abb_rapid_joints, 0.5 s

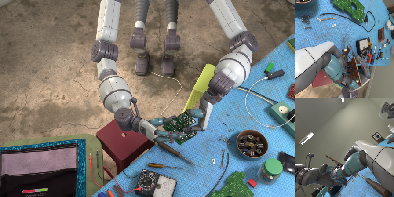R joints 98 7 -36 52 135 -38 -26, 1033 130 134, -8 100 -2, 89 8 44, 44, tips 49 12 155, 24 94 157, 7 58 137. L joints 102 33 -39 80 72 -71 118, 1009 129 116, 30 -93 -23, -42 -34 84, 0, tips 30 -55 99, 24 -69 156, 8 -54 93. Torso joints 169. Camera 1746 43 1397, -56 -3 -83, -6 100 0
T_ROB_R: MoveAbsJ [98.3,7.0,-35.6,51.7,134.8,-37.9,-25.7], vmax, fine, tool0;
T_ROB_R: g_MoveTo 43.5;
T_ROB_R: Set_thumb [48.8,11.9,155.3];
T_ROB_R: Set_index [23.6,93.5,156.9];
T_ROB_R: Set_middle [7.2,58.1,136.6];
T_ROB_L: MoveAbsJ [101.9,33.3,-39.0,79.8,71.6,-70.5,118.0], vmax, fine, tool0;
T_ROB_L: g_MoveTo 0.0;
T_ROB_L: Set_thumb [30.0,-55.4,99.4];
T_ROB_L: Set_index [24.3,-68.9,156.1];
T_ROB_L: Set_middle [8.3,-54.5,93.2];
Set_torso [169.0];

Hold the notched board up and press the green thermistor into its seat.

T_ROB_R: MoveAbsJ [97.6,6.8,-35.4,52.8,134.7,-36.2,-25.4], vmax, fine, tool0;
T_ROB_R: g_MoveTo 25.4;
T_ROB_R: Set_thumb [48.6,26.4,155.3];
T_ROB_R: Set_index [23.2,91.3,156.9];
T_ROB_R: Set_middle [7.1,52.6,139.8];
T_ROB_L: MoveAbsJ [104.9,32.9,-38.6,73.4,74.2,-71.4,112.6], vmax, fine, tool0;
T_ROB_L: Set_thumb [30.0,-55.0,99.8];
T_ROB_L: Set_index [25.1,-64.7,155.1];
T_ROB_L: Set_middle [8.4,-54.5,93.8];
Set_torso [168.1];
